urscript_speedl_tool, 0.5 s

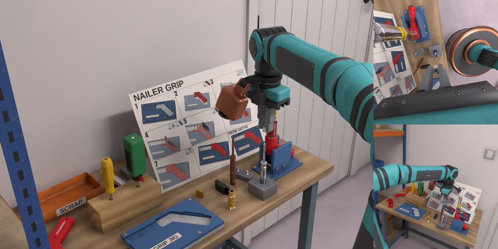R 184 633 1106, 0 100 0, 65 0 -76, 15. Base. Camera 1615, -2 49 87, 100 4 0

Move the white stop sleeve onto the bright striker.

speedl(in_tool([0.000, 0.000, 0.061, 0.00, 0.00, 0.00]), a=5)
rq_move(229)
set_base([0.000, 0.000, 0.000])
